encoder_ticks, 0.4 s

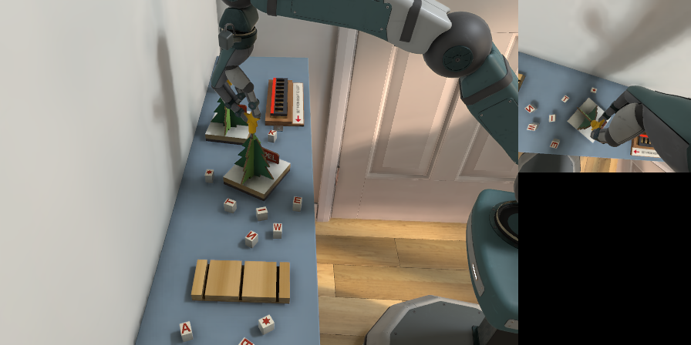R joints 2 36 49 91 15, 626 6 178, -54 18 -83, 79 -24 -56, 7, tips 16 29 125, 16 59 126, 6 45 66. Torso joints 490. Base. Camera 428 679 660, 19 -71 -67, -97 -25 -1
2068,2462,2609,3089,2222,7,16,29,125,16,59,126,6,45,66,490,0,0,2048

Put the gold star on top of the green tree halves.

2069,2463,2616,3084,2222,0,17,38,123,17,51,123,6,44,65,490,0,0,2048
